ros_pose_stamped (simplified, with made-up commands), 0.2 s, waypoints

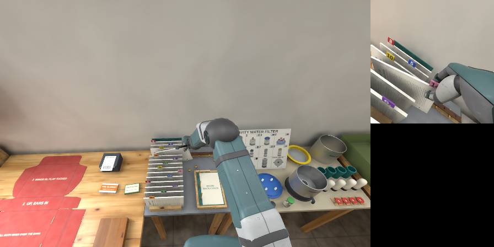R 651 283 182, -3 17 -99, 98 19 0, 1, tips 15 38 124, 21 54 125, 4 54 125. Base. Camera 22 186 1028, 71 11 -70, 15 -99 0
pose: {position: {x: 0.6510, y: 0.2833, z: 0.1819}, orientation: {x: -0.634, y: -0.769, z: -0.055, w: 0.064}}
gripper: {position: 0.0008}
thumb: {thumb_x: 0.0150, thumb_y: 0.0383, thumb_z: 0.1239}
index: {index_x: 0.0206, index_y: 0.0538, index_z: 0.1255}
middle: {middle_x: 0.0040, middle_y: 0.0544, middle_z: 0.1248}
base: {forward: 0.0000, left: 0.0000, turn_left: 0.000}

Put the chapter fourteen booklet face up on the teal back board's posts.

pose: {position: {x: 0.6510, y: 0.2834, z: 0.2437}, orientation: {x: -0.635, y: -0.768, z: -0.053, w: 0.064}}
gripper: {position: 0.0000}
thumb: {thumb_x: 0.0160, thumb_y: 0.0476, thumb_z: 0.1210}
index: {index_x: 0.0202, index_y: 0.0470, index_z: 0.1229}
middle: {middle_x: 0.0044, middle_y: 0.0521, middle_z: 0.1232}
